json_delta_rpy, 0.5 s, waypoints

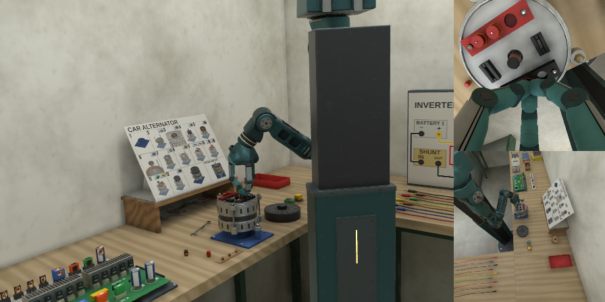R 38 294 165, 0 1 -100, -24 -97 -1, 0, tips 0 -5 153, 6 4 153, -7 4 153. Base. Camera -1363 408 552, 98 -5 -18, -6 -100 -6

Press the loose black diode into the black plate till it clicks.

{"arm": {"position": {"x": -0.1, "y": 0.2, "z": 0.1}, "rotation": {"roll": -0.6, "pitch": 0.3, "yaw": 0.0}, "grip": 0.43, "thumb": {"thumb_x": 0.0, "thumb_y": 39.0, "thumb_z": -33.0}, "index": {"index_x": -44.6, "index_y": -25.8, "index_z": -54.4}, "middle": {"middle_x": 43.6, "middle_y": -24.8, "middle_z": -51.7}}}
